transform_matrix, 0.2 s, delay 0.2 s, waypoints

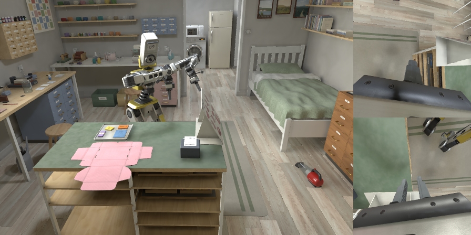R 417 -103 1024, 4 1 -100, -77 63 -2, 26. L 420 256 994, 51 7 -86, 46 -87 20, 0. Base. Camera 1763 -1339 1704, -65 63 -42, 71 71 -3
right matrix: -0.631 -0.775 0.038 0.417 -0.775 0.632 0.014 -0.103 -0.035 -0.020 -0.999 1.024; gripper: 0.026
left matrix: 0.730 0.460 0.505 0.420 0.494 -0.866 0.075 0.256 0.472 0.195 -0.860 0.994; gripper: 0.000
base: 0.000 0.000 0.000

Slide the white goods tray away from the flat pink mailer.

right matrix: -0.250 -0.968 0.012 0.404 -0.968 0.251 0.007 -0.166 -0.010 -0.010 -1.000 0.950; gripper: 0.017
left matrix: 0.618 0.658 0.430 0.417 0.714 -0.699 0.043 0.235 0.329 0.281 -0.902 0.975
base: 0.000 0.000 -0.001
